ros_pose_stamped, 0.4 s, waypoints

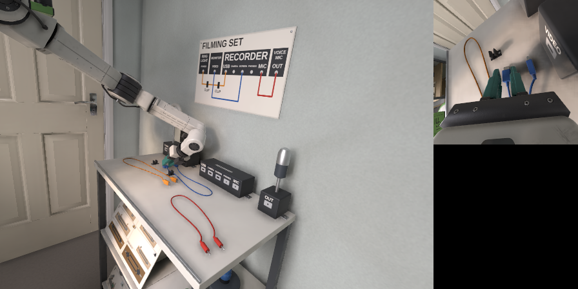R 851 90 27, -13 73 -67, 93 -14 -33, 23. Base. Camera 353 -712 383, 69 68 -25, 72 -69 12
pose: {position: {x: 0.8510, y: 0.0904, z: 0.0271}, orientation: {x: -0.732, y: -0.547, z: -0.183, w: 0.363}}
gripper: {position: 0.0226}
base: {forward: 0.0000, left: 0.0000, turn_left: 0.000}

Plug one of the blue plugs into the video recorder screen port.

pose: {position: {x: 0.8469, y: 0.0892, z: 0.0245}, orientation: {x: -0.725, y: -0.565, z: -0.215, w: 0.330}}
base: {forward: -0.0002, left: -0.0002, turn_left: 0.000}
